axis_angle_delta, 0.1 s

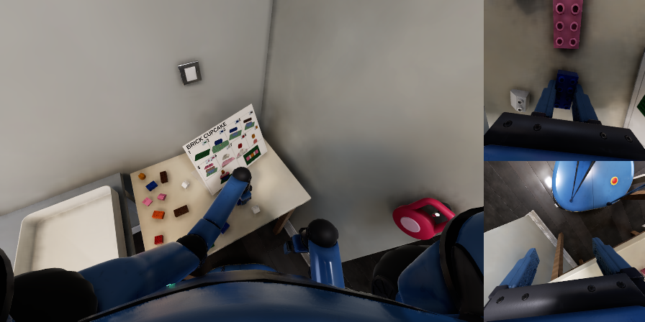R 216 -225 134, 0 0 -100, 0 100 0, 94. L 473 -26 19, 0 0 -100, 91 42 0, 31. Base. Camera 102 -4 869, 58 -3 -82, -6 -100 0

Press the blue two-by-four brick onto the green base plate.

left position: 0.0 0.0 0.2; gripper: 2.1
base: 0.0 0.0 0.0
